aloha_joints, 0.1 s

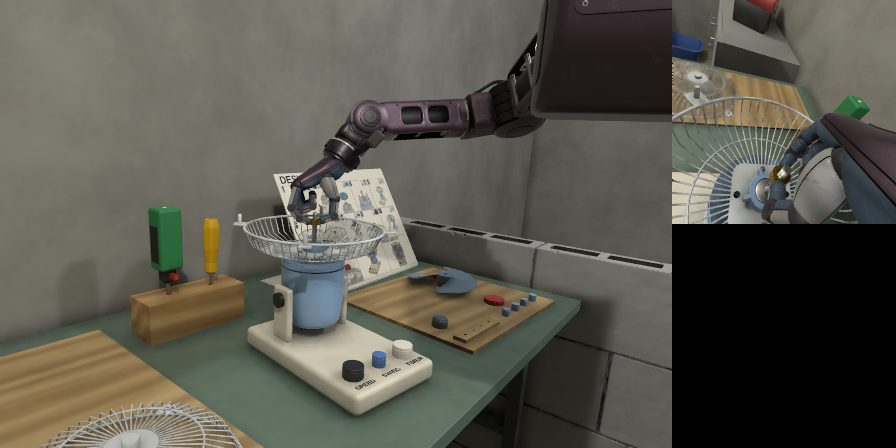R joints 38 63 -54 106 83 -49 -4, 446 -188 214, -16 19 -97, 77 63 0, 7, tips 14 23 91, 16 48 92, 5 37 54, -8 35 49, -18 35 44. Torso joints 787. Base. Camera 92 446 363, 43 -88 -20, -89 -45 4
[0.661, 1.093, -0.935, 1.852, 1.443, -0.850, -0.075, 0.09, 0.014, 0.023, 0.091, 0.016, 0.048, 0.092, 0.005, 0.037, 0.054, -0.008, 0.035, 0.049, -0.018, 0.035, 0.044, 0.787, 0.000, 0.000, 0.000]

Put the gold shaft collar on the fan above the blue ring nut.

[0.649, 1.087, -0.939, 1.842, 1.439, -0.837, -0.085, 0.00, 0.014, 0.025, 0.089, 0.017, 0.042, 0.089, 0.005, 0.038, 0.054, -0.008, 0.035, 0.048, -0.017, 0.034, 0.045, 0.787, 0.000, 0.000, 0.000]
